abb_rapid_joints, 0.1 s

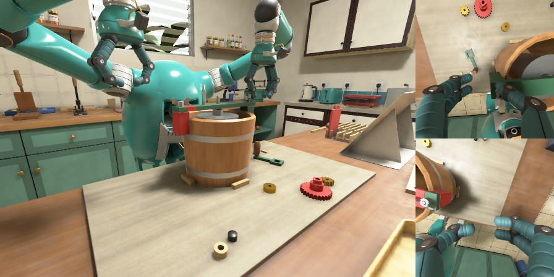R joints 129 88 -70 107 -63 109 -54, 431 -283 287, -2 -1 -100, 29 -96 0, 29, tips 0 -24 129, 12 22 131, -12 23 131. L joints 136 65 -79 102 -63 97 -29, 462 124 263, 0 -1 -100, -14 -99 1, 40, tips 0 28 145, 12 -30 146, -12 -30 147. Torso joints 386. Base. Camera 889 -399 296, -78 56 -28, 59 81 0
T_ROB_R: MoveAbsJ [129.2,88.4,-70.1,107.5,-62.7,108.8,-53.6], vmax, fine, tool0;
T_ROB_R: g_MoveTo 29.2;
T_ROB_R: Set_thumb [0.0,-23.9,129.5];
T_ROB_R: Set_index [11.5,22.4,130.7];
T_ROB_R: Set_middle [-11.5,22.6,130.6];
T_ROB_L: MoveAbsJ [136.2,64.9,-79.2,102.2,-62.9,97.1,-29.3], vmax, fine, tool0;
T_ROB_L: g_MoveTo 40.1;
T_ROB_L: Set_thumb [0.0,27.6,145.3];
T_ROB_L: Set_index [11.5,-29.5,146.5];
T_ROB_L: Set_middle [-11.5,-29.7,146.7];
Set_torso [386.1];
Set_base [0.0,0.0,0.0];

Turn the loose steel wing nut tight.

T_ROB_R: MoveAbsJ [129.1,88.5,-70.2,107.6,-62.7,108.7,-53.5], vmax, fine, tool0;
T_ROB_R: g_MoveTo 29.3;
T_ROB_R: Set_thumb [0.0,-24.0,129.9];
T_ROB_R: Set_index [11.5,22.5,130.7];
T_ROB_R: Set_middle [-11.5,22.7,130.5];
T_ROB_L: MoveAbsJ [138.4,63.2,-80.6,104.4,-61.3,95.0,-21.6], vmax, fine, tool0;
T_ROB_L: g_MoveTo 42.5;
T_ROB_L: Set_thumb [0.0,30.6,145.3];
T_ROB_L: Set_index [11.5,-30.0,146.3];
T_ROB_L: Set_middle [-11.5,-29.8,146.7];
Set_base [-0.1,-0.1,0.0];
